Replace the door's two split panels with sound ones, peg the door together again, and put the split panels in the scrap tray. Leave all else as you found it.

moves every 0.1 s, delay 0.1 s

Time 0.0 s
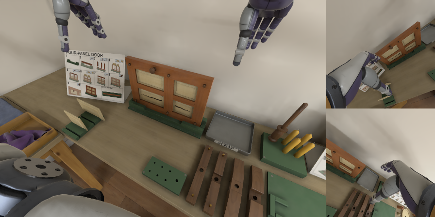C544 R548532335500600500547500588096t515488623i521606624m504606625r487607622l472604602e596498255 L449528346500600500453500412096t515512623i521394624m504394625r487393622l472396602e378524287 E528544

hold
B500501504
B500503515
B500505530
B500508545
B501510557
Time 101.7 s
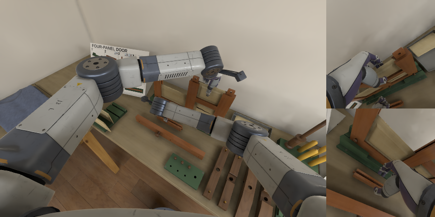C551 R509655365501600500557500582042t515518624i523576625m506575625r490541566l479539560e565597300 L554606366500600500444500417030t515476625i524431625m506430625r490460566l478461559e460555321 E504550

hold
hold
Lt501492500i497507500m498506500
Lt501483500i498507501m498508501
Lt501485499i499507500m499508500
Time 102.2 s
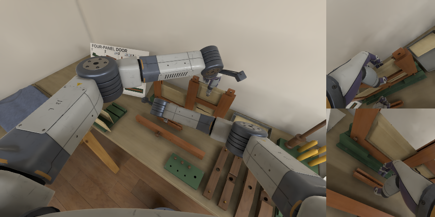C551 R509657365501600500557499582042t515518624i523576625m506575625r490541566l479539560e565597300 L554606366500600500444500417028t515474625i523432626m505431625r490460566l478461559e460555321 E504550

Li500508500m500509499
Lt500495499i499509499m500510498
Lt500494498i499509498m500510497
Lt500490497i499512496m500511496
Lt500485495i499514495m501512495
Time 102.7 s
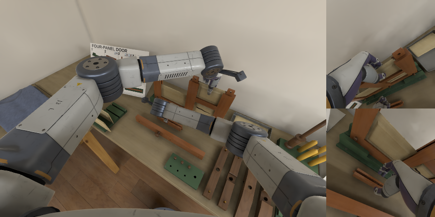C551 R509656365501600500557499582042t515518624i523576625m506575625r490541566l479539560e565597300 L554606366500600500444500417006t516464625i521442626m504442626r490460566l478461559e460555322 E504550

Lt501481493i499514494
Lt501477492i498514494
Lt501474490i498514494
hold
hold
R500510500 L500490500
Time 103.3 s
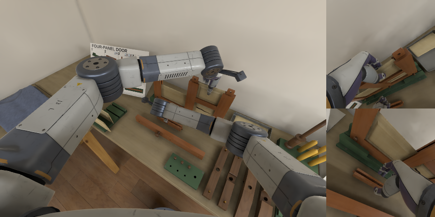C551 R509656365501600500557499582042t515518624i523576625m506575625r490541566l479539560e565597300 L554606366500600500444500417005t515464625i519444625m504445626r490460566l478461559e460555322 E504550

R500520500 L500478500
R500525500 L500463501
R500522500 L500454500e501473500
R500515500 L500449500
R500509499 L500449500e504467498
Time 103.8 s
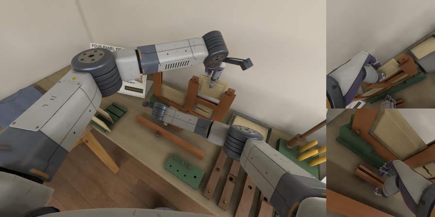C551 R509665365501600500557500582042t515518624i523576625m506575625r490541566l479539560e563600298 L554593366500600500444500417005t515464625i519444625m504445626r490460566l478461559e460549322 E504550

L499453500e501464496
L495458501
R500500500 L483470503
L469482507
L456496510
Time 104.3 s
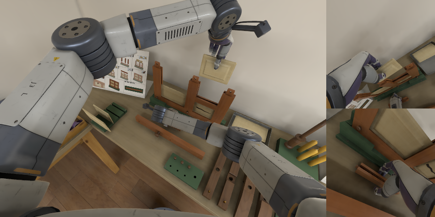C551 R509667365501600500557500582042t515518624i523576625m506575625r490541566l479539560e562601298 L551571366500600500444500417005t515464625i519444625m504445626r490460566l478461559e458534321 E504550

L448505512e453505504
L446514511
L447519510
L449523509
L449524510500500500500
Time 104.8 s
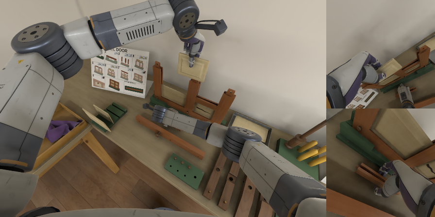C551 R509667365501600500557499582042t515518624i523576625m506575625r490541566l479539560e562601297 L527574371500600500444500417005t515464625i519444625m504445626r490460566l478461559e436538322 E504550

L450525510
L449526510
L450527509
L451526509
L451527509
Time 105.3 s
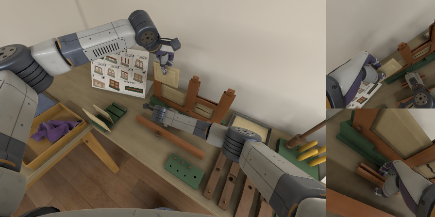C551 R509667365501600500557500582042t515518624i523576625m506575625r490541566l479539560e562601297 L501587376500600500444501417005t515464625i519444625m504445626r490460566l478461559e414548317 E504550

L451527509500500499500e467513483
L450528509e466512480
L451527509e471512481
L451529508e474513481
L451529509501500500500e477511482
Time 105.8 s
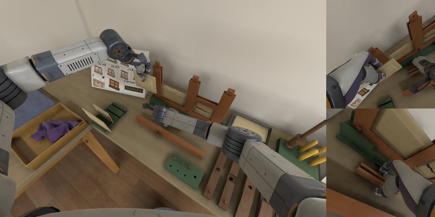C551 R509667365501600500557499582042t515518624i523576625m506575625r490541566l479539560e562601297 L476601381501600501444501417005t515464625i519444625m504445626r490460566l478461559e397555309 E504550

L452530509
L452530509
L453531509
L453532509
L454533508
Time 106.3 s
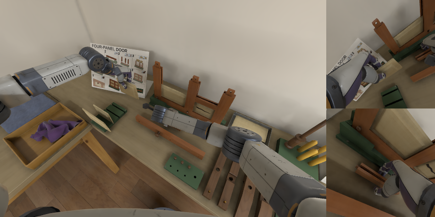C551 R509667365501600500557499582042t515518624i523576625m506575625r490541566l479539560e562601297 L452616386502600501444502417005t515464625i519444625m504445626r490460566l478461559e387561300 E504550

L456534508501500500500
L460537507
L465538506e501515497
L477533504e503512499
L488528502e505511502
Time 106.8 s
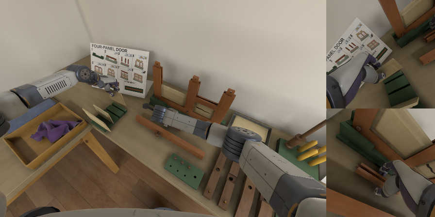C551 R509667365501600500557499582042t515518624i523576625m506575625r490541566l479539560e562601297 L430634389502600502444502417005t515464625i519444625m504445626r490460566l478461559e385569296 E504550

L496518501
L499510500
R500500500 L501503500
hold
L500500500
